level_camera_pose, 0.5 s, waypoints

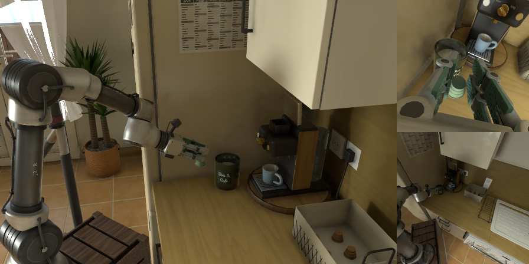R 2 628 1112, 82 47 32, 37 -1 -93, 24. Camera 817, 0 44 90, 100 1 0
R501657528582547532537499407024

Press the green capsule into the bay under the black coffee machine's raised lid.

R532620519587547517520499402021
